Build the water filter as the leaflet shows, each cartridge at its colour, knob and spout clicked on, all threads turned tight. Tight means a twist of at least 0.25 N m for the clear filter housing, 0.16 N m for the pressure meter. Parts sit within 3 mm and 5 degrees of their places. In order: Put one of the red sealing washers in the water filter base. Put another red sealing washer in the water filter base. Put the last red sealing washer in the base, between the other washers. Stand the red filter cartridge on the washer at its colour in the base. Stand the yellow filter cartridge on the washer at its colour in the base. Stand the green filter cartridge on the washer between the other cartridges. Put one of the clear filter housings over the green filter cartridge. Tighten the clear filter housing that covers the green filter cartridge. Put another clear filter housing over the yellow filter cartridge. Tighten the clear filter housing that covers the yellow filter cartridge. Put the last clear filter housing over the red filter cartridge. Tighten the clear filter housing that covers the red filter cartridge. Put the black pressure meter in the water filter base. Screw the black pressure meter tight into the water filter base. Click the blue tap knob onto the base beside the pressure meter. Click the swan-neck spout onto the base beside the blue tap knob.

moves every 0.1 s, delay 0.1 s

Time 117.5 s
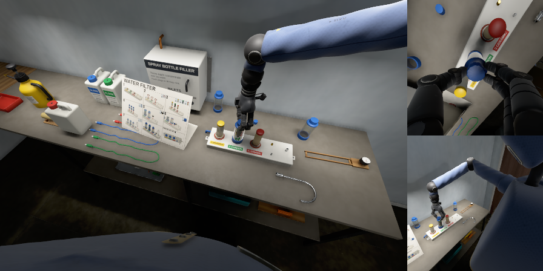C552 R549660391500600499506499400033t500474675i515530678m485529678e629526337

R500498499502549500500
R500498499501548500500e510518497
R500498499501548500500
R499498499501548499500e505515499
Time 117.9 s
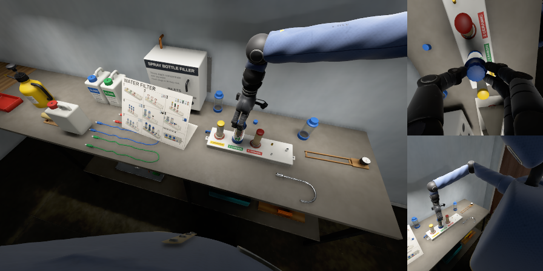C552 R550660391499600499445499417033t500474675i515530678m485529678e633533336

R499498498501548499500
R499498498501548499500e503513499
R499498498501548499500
R499498498500547498500
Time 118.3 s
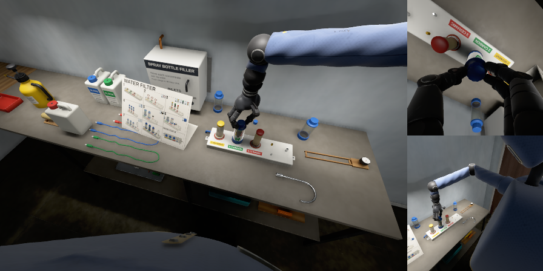C552 R550660391499600500401499484033t500474675i515530678m485529678e636539335

R499498498500548499500e501512500
R499499497500548499500
R499498497500545498500e500508501
R499498498499537498500e496493503
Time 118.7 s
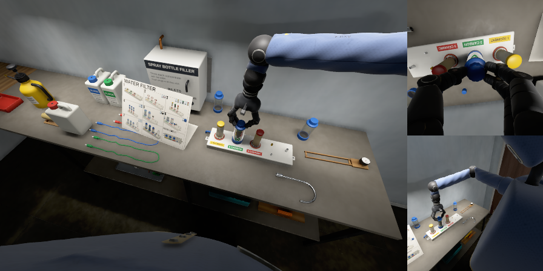C552 R550661390499600500415498553033t500474675i515530678m485530678e638545334

R498498498499530499500e492477504
R498498498499527499500e491472504
R499498498499526499500e490476504
R499498498499526499500
